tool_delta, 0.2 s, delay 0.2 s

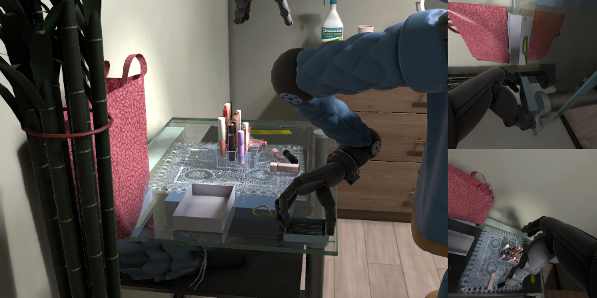R 83 161 1223, 0 100 0, -88 0 48, 96, tips 17 -13 122, 29 106 124, 6 107 125, -18 107 121. L 150 531 950, -16 64 -75, 99 10 -12, 74, tips 16 -1 124, 28 -94 125, 6 -90 125, -16 -87 121. Camera 550, -1 36 93, 100 3 0

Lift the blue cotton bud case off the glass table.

R500500500500500500500 L472476465500505502485t501491501i499509501m500500500r500500500
